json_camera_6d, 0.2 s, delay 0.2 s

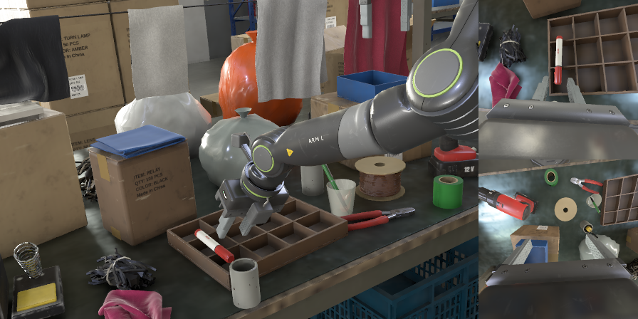R 338 -299 1193, 9 94 33, -85 25 -46, 110. L -10 126 942, -34 66 67, 88 -4 48, 36. Camera 1294, -9 -94 -33
{"right": {"position": [0.338, -0.299, 1.193], "rotation": [0.513, 0.241, -0.824, -0.853, 0.247, -0.459], "gripper": 0.110}, "left": {"position": [-0.010, 0.126, 0.942], "rotation": [-0.347, -0.747, 0.567, 0.876, -0.041, 0.481], "gripper": 0.036}}

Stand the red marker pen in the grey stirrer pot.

{"right": {"position": [0.339, -0.299, 1.192], "rotation": [0.513, 0.242, -0.824, -0.853, 0.246, -0.459], "gripper": 0.110}, "left": {"position": [-0.011, 0.129, 0.943], "rotation": [-0.394, -0.740, 0.546, 0.856, -0.079, 0.510], "gripper": 0.036}}
